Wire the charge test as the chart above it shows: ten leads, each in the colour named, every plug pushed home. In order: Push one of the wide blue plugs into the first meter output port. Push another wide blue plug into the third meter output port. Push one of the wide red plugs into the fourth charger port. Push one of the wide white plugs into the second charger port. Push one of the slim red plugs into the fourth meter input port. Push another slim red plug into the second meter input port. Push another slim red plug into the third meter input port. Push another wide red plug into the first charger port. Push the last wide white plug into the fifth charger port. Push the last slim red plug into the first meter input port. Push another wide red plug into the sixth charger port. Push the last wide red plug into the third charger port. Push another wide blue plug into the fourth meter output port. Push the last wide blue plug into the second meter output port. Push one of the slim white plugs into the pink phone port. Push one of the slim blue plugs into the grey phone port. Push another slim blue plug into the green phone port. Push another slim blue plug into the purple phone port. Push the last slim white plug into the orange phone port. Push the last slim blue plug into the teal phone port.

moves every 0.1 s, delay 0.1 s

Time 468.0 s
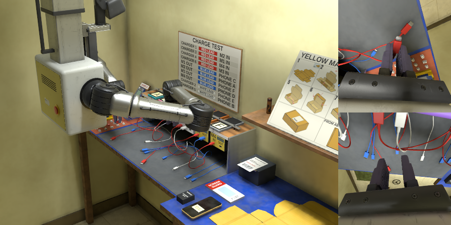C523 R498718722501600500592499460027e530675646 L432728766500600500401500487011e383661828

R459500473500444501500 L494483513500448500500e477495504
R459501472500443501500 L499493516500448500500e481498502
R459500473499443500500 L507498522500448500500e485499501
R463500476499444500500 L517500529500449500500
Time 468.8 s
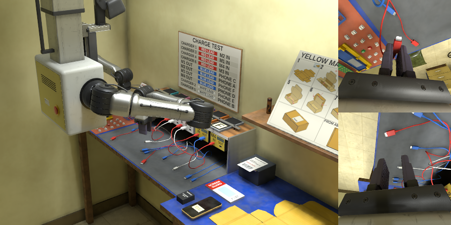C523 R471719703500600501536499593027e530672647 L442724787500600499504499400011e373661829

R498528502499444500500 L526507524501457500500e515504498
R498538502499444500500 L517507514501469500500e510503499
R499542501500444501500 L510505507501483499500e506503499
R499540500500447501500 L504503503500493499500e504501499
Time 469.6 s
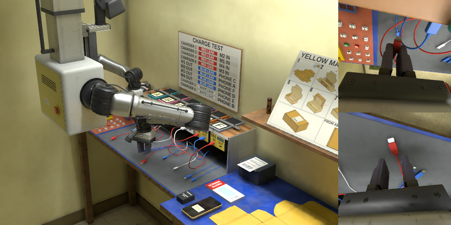C523 R470746704500600500411500545027e529678651 L452727797500600500560500420011e379663828

hold
R500500500500500500500 L500500500
hold
hold
hold
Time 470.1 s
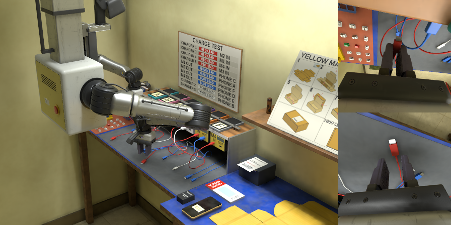C523 R470747704500600500409500542027e529677652 L452727797500600500560500420011e379662828

R500502501500499500500 L503501502
R500505503500498500500 L507502505
R501511504500497500500 L511503507
R501517505500497500500 L512503509
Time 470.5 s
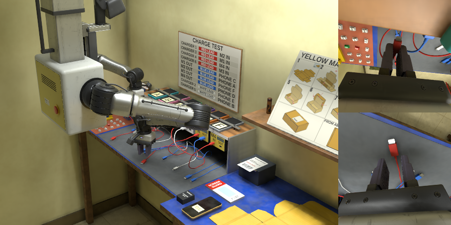C523 R470748705500600500408500540027e528678652 L454728798500600500559500420011e380663828

R501520503 L511502508
R500520501 L509501507
R500514500 L508501505
R500507500 L506500504
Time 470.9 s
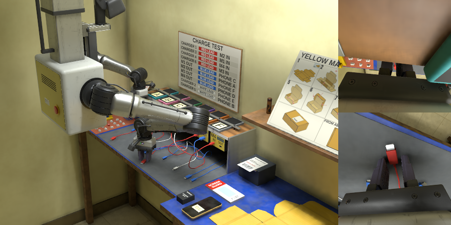C523 R470757706500600500407500538027e527682653 L458729802500600500559500420011e383663828

L505500504
L505500504
L507498505
L508498506
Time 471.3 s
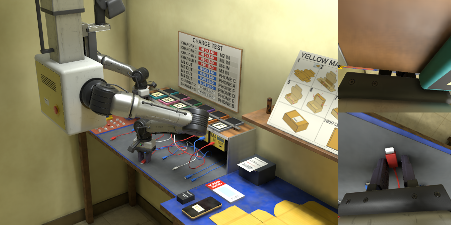C523 R470758706500600500407500538027e527683653 L460729803499600499559500420011e385664827

L509497506
L509497506
hold
L505498504
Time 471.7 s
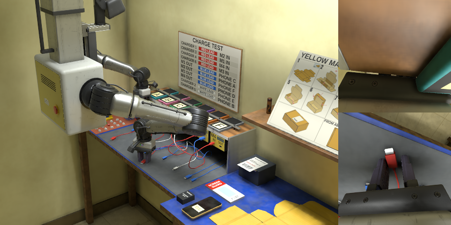C523 R470758705500600500407500538027e527683653 L461729803498600499559500420011e386664827

R503500502 L503498502
L501499501
L501499500
hold
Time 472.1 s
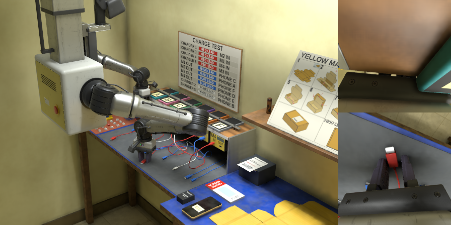C523 R470758706500600500407500538027e527683653 L461729803499600500560500420011e386664827

L501499500500500499500
hold
R501500500500500500473 L500499500500500500516
hold
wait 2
